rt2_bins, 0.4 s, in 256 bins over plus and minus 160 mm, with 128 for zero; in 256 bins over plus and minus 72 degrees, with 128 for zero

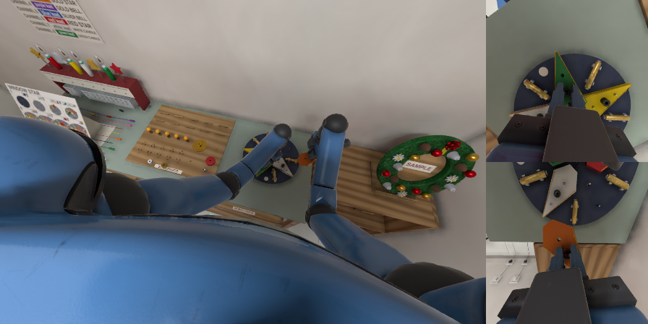R 551 -186 164, 4 0 -100, 97 23 4, 16. L 494 15 72, -20 17 -96, 67 74 0, 16. Base. Camera 91 17 851, 44 12 -89, 27 -96 0

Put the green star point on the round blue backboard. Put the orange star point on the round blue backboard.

0 128 128 128 128 128 128 255 128 128 126 128 128 128 254 128 128 128
